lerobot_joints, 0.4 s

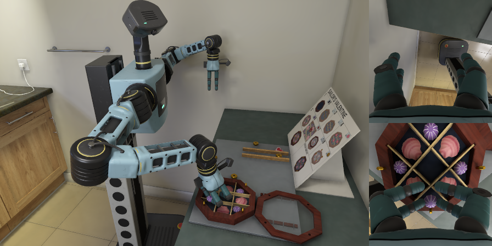R joints 104 103 -120 137 -104 67 -89, 339 -324 45, 19 14 -97, 57 -82 -1, 15, tips 19 -17 107, 19 14 107, -19 18 108, -19 -18 108. L joints 115 94 -92 130 -76 109 -52, 322 359 221, 0 0 -100, 0 -100 0, 112, tips 19 66 131, 19 -66 131, -19 -66 131, -19 66 131. Torso joints 688. Base. Camera 330 -999 662, -11 89 -44, 99 11 -4
{"right_j1.pos": 103.8, "right_j2.pos": 103.2, "right_j3.pos": -120.0, "right_j4.pos": 137.2, "right_j5.pos": -104.4, "right_j6.pos": 67.2, "right_j7.pos": -88.8, "right_grip.pos": 13, "right_thumb_x.pos": 18.5, "right_thumb_y.pos": -16.5, "right_thumb_z.pos": 107.4, "right_index_x.pos": 18.6, "right_index_y.pos": 14.2, "right_index_z.pos": 106.9, "right_middle_x.pos": -18.6, "right_middle_y.pos": 18.0, "right_middle_z.pos": 108.4, "right_ring_x.pos": -18.6, "right_ring_y.pos": -17.7, "right_ring_z.pos": 108.3, "left_j1.pos": 115.3, "left_j2.pos": 94.4, "left_j3.pos": -92.3, "left_j4.pos": 129.7, "left_j5.pos": -76.5, "left_j6.pos": 108.7, "left_j7.pos": -52.4, "left_grip.pos": 100, "left_thumb_x.pos": 18.8, "left_thumb_y.pos": 65.8, "left_thumb_z.pos": 130.9, "left_index_x.pos": 18.6, "left_index_y.pos": -66.0, "left_index_z.pos": 131.1, "left_middle_x.pos": -18.6, "left_middle_y.pos": -66.1, "left_middle_z.pos": 131.1, "left_ring_x.pos": -18.6, "left_ring_y.pos": 66.2, "left_ring_z.pos": 131.0, "t1.pos": 688.0, "forward.pos": 0.0, "left.pos": 0.0, "turn_left.pos": 0.0}

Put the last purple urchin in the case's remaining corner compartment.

{"right_j1.pos": 103.2, "right_j2.pos": 102.5, "right_j3.pos": -120.8, "right_j4.pos": 136.6, "right_j5.pos": -105.1, "right_j6.pos": 66.0, "right_j7.pos": -88.4, "right_grip.pos": 13, "right_thumb_x.pos": 18.5, "right_thumb_y.pos": -16.4, "right_thumb_z.pos": 107.3, "right_index_x.pos": 18.6, "right_index_y.pos": 13.5, "right_index_z.pos": 106.3, "right_middle_x.pos": -18.6, "right_middle_y.pos": 14.3, "right_middle_z.pos": 106.7, "right_ring_x.pos": -18.6, "right_ring_y.pos": -13.7, "right_ring_z.pos": 106.8, "left_j1.pos": 115.3, "left_j2.pos": 94.4, "left_j3.pos": -92.3, "left_j4.pos": 129.7, "left_j5.pos": -76.5, "left_j6.pos": 108.7, "left_j7.pos": -52.4, "left_grip.pos": 100, "left_thumb_x.pos": 18.9, "left_thumb_y.pos": 65.9, "left_thumb_z.pos": 130.9, "left_index_x.pos": 18.6, "left_index_y.pos": -65.9, "left_index_z.pos": 131.8, "left_middle_x.pos": -18.6, "left_middle_y.pos": -66.1, "left_middle_z.pos": 131.0, "left_ring_x.pos": -18.6, "left_ring_y.pos": 66.1, "left_ring_z.pos": 131.0, "t1.pos": 688.0, "forward.pos": 0.0, "left.pos": -0.2, "turn_left.pos": 0.0}
